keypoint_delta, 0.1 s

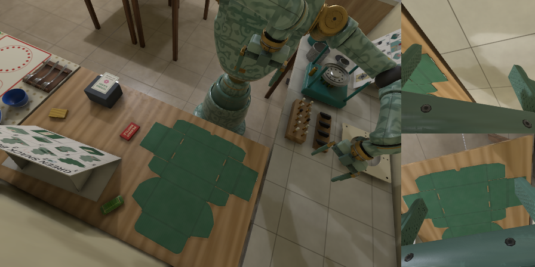R 236 455 457, 0 100 0, 92 0 -39, 110. L 577 668 220, -33 94 -11, 52 8 -85, 110. Base. Camera 1587, 10 89 45, 99 -12 0

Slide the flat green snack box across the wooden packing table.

R499500500501500500501499500 L430533476481490488530512512 B500500500
